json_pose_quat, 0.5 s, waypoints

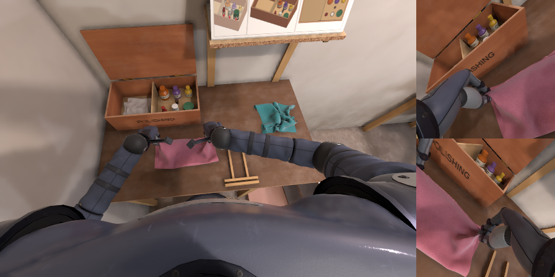R 424 -41 75, -5 0 -100, 98 17 -5, 0, tips 15 37 125, 24 49 125, 7 49 126, -10 43 56, -22 42 51. L 431 190 73, -5 0 -100, -100 0 5, 0, tips 14 -39 125, 24 -49 125, 6 -49 126, -10 -43 56, -22 -42 51. Base. Head -6 66. Camera 110 -6 782, 41 -4 -91, -10 -100 0
{"right": {"position": [0.424, -0.041, 0.075], "rotation": [0.020, -0.644, -0.764, 0.017], "gripper": 0.000, "thumb": [0.015, 0.037, 0.125], "index": [0.024, 0.049, 0.125], "middle": [0.007, 0.049, 0.126], "ring": [-0.010, 0.043, 0.056], "little": [-0.022, 0.042, 0.051]}, "left": {"position": [0.431, 0.190, 0.073], "rotation": [0.020, 0.709, -0.705, -0.017], "gripper": 0.000, "thumb": [0.014, -0.039, 0.125], "index": [0.024, -0.049, 0.125], "middle": [0.006, -0.049, 0.126], "ring": [-0.010, -0.043, 0.056], "little": [-0.022, -0.042, 0.051]}, "base": [0.000, 0.000, 0.000], "head": [-0.100, 1.149]}

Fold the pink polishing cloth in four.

{"right": {"position": [0.449, -0.040, 0.036], "rotation": [0.035, -0.654, -0.755, 0.033], "thumb": [0.016, 0.050, 0.121], "index": [0.022, 0.045, 0.124], "middle": [0.006, 0.042, 0.122], "little": [-0.021, 0.041, 0.051]}, "left": {"position": [0.459, 0.193, 0.034], "rotation": [0.037, 0.700, -0.712, -0.036], "thumb": [0.017, -0.058, 0.119], "index": [0.022, -0.041, 0.123], "middle": [0.005, -0.042, 0.122], "ring": [-0.010, -0.043, 0.055], "little": [-0.022, -0.041, 0.051]}}
